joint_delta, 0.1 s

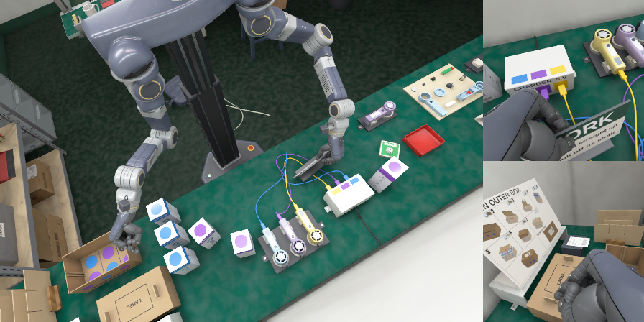R joints 89 12 -48 113 -1 -67 72, 420 -524 306, 71 -3 -71, -6 -100 -1, 0, tips 21 44 80, 17 46 124, 7 44 74, -10 40 66, -22 39 60. L joints 69 52 -101 79 71 -48 21, 475 221 112, -27 -44 -85, -96 3 29, 0, tips 15 -36 124, 20 -50 125, 4 -50 125, -12 -49 122, -27 -48 109. Torso joints 746. Base. Camera 739 -220 1111, -42 16 -90, 56 82 -12

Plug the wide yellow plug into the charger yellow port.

Rt500500500i499502501m500500500r500499501l500500500 L499496499494499503496500t502479492i500513495m500503498r500502499l500500501 B500500500
